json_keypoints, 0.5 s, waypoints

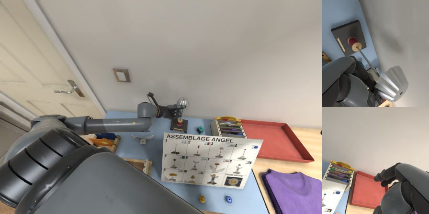R 401 -307 430, 0 0 -100, 100 0 0, 96, tips 17 -13 122, 29 106 123, 6 107 125, -18 107 121. L 519 114 242, 62 -75 21, -24 7 97, 0, tips 16 -40 123, 24 -49 124, 6 -45 63, -14 -43 56. Base. Head 29 49. Camera 118 38 697, 57 31 -76, 48 -88 0
{"right": {"points": [400.6, -307.4, 550.3, 342.6, -307.4, 430.3, 458.6, -307.2, 430.3], "thumb": [16.8, -12.7, 121.9], "index": [29.1, 106.0, 123.5], "middle": [5.6, 107.0, 124.6], "ring": [-18.0, 106.8, 121.1]}, "left": {"points": [444.5, 204.4, 217.2, 516.8, 114.7, 252.2, 521.7, 113.3, 232.8], "thumb": [15.7, -40.1, 122.7], "index": [23.6, -48.6, 124.3], "middle": [5.6, -45.0, 63.0], "ring": [-13.6, -43.0, 56.0]}, "base": [0.0, 0.0, 0.000], "head": [0.503, 0.860]}

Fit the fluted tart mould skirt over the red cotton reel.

{"right": {"points": [400.5, -307.4, 549.9, 342.4, -307.4, 430.0, 458.4, -307.2, 429.9]}, "left": {"points": [444.8, 198.9, 211.3, 513.0, 107.5, 250.0, 518.5, 105.7, 230.9], "thumb": [26.3, -59.2, 114.7], "index": [22.2, -31.0, 115.7], "middle": [5.6, -45.0, 62.9], "ring": [-13.4, -42.6, 56.4]}, "base": [0.2, 0.0, 0.000]}
